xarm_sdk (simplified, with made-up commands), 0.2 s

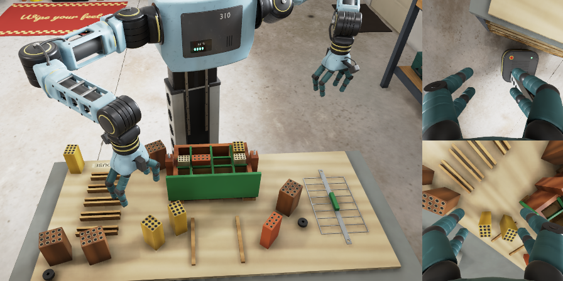R 468 -339 1021, -1 1 -100, -47 88 1, 86, tips 19 -51 131, 19 51 131, -19 51 131, -19 -51 131. L 292 350 1038, 0 0 -100, 0 -100 0, 59, tips 19 38 131, 19 -38 131, -19 -38 131, -19 38 131. Base. Camera 1057 -367 1681, -69 27 -67, 36 93 0
right.set_servo_cartesian([467.6, -339.3, 1021.4, 179.3, -0.2, -151.8])
right.set_gripper_position(654)
right.move_thumb(18.6, -51.3, 131.2)
right.move_index(18.6, 50.7, 131.4)
right.move_middle(-18.6, 51.0, 131.0)
right.move_ring(-18.6, -50.7, 131.4)
left.set_servo_cartesian([292.3, 349.6, 1038.3, 180.0, 0.0, 0.0])
left.set_gripper_position(451)
left.move_thumb(18.6, 37.7, 131.1)
left.move_index(18.6, -37.8, 131.2)
left.move_middle(-18.6, -37.8, 131.2)
left.move_ring(-18.6, 38.0, 131.3)
base.move(0.0, 0.0, 0.0)

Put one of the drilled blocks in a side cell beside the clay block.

right.set_servo_cartesian([501.1, -413.5, 1016.2, 180.0, 0.0, -168.2])
right.set_gripper_position(656)
right.move_thumb(18.6, -51.5, 131.2)
right.move_index(18.6, 50.9, 131.3)
right.move_middle(-18.6, 51.2, 131.3)
right.move_ring(-18.6, -51.1, 131.3)
left.set_servo_cartesian([292.5, 349.7, 1038.2, 180.1, 0.0, 0.0])
left.set_gripper_position(456)
left.move_thumb(18.6, 37.9, 131.1)
left.move_index(18.6, -38.4, 131.3)
left.move_middle(-18.6, -38.4, 131.3)
left.move_ring(-18.6, 38.4, 131.3)
base.move(0.1, 0.1, 0.0)
